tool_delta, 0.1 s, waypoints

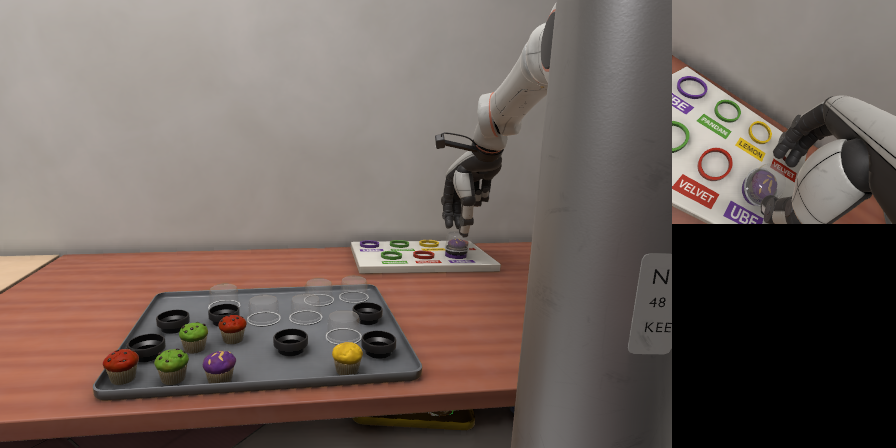R 293 243 1064, 0 100 2, -5 -2 100, 52, tips 21 30 176, 34 103 178, 9 103 178, -14 59 91, -30 55 83. Base. Camera 1143, 0 22 97, 100 0 0

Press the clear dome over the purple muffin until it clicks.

R501499507500500500501t500500500i500500500m500499500r500499502l500501501 B500500500
